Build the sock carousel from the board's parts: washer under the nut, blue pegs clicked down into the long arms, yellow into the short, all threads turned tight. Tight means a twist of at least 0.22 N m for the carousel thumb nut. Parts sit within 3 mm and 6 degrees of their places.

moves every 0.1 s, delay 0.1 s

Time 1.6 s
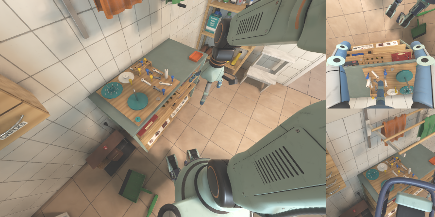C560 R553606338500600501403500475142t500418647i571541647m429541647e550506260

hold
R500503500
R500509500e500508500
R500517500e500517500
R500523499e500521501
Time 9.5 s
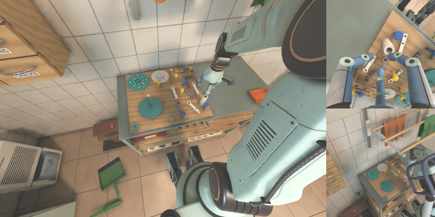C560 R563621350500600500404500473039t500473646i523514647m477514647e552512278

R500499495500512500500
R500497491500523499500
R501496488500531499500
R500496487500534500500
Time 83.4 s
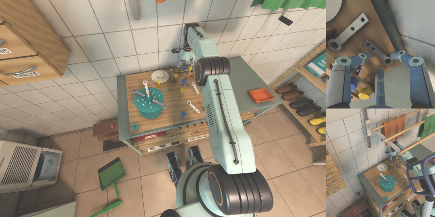C560 R541641420500600505573496568054t500465647i530518647m470518647e547573331

R498504500
R497501500
R496500499
R495500499
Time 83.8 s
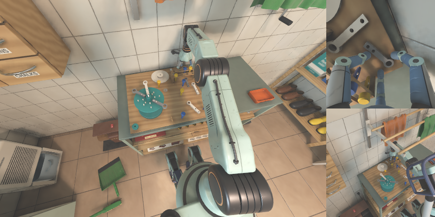C560 R540642420500600505573497568054t500465647i530518647m470518647e547573331

R494500499
R494501499
R495500499
hold
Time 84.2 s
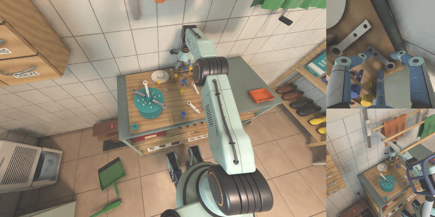C560 R538642420500600505573496568054t500465647i530518647m470518647e546573330

hold
hold
R497500500t500506500i491495500m506497500
R494501500500499500500
R493501500500497500500t500506500i495497500m506497500
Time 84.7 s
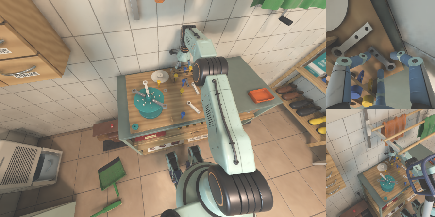C560 R536642420500600505573496569044t500470647i525515647m474516647e545573330

R495500501501497500500t500506500i496498500m505497500
R497500502501497500500t500504499i495497498m505497498
R498500502t500503500i498499500m502498500
R499501501500499500500m501499500
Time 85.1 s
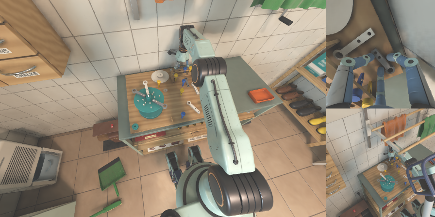C560 R534642420500600506570496572032t500475646i520512646m479512646e544574331

hold
R500501500
R500501500
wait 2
Rt500505500i495497500m505497500
hold
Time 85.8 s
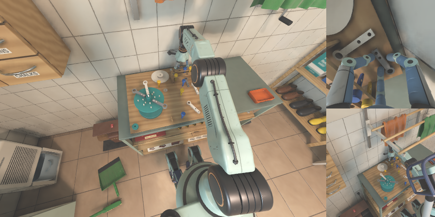C560 R534642420500600506569496572033t500476647i521512647m479512647e544574331

Rt500506500i495497500m505497500
Rt500506500i495497500m505497500
Rt500506500i495497500m505497500
Rt500507499i499499499m506497499
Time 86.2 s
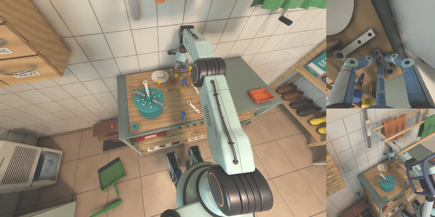C560 R534642420499600506569496572021t500481648i516509648m484509647e544574331

Rt500508499m501500499
Rt500508499
Rt500503498i494496497m504498498
Rt500505496i489493495m510495496
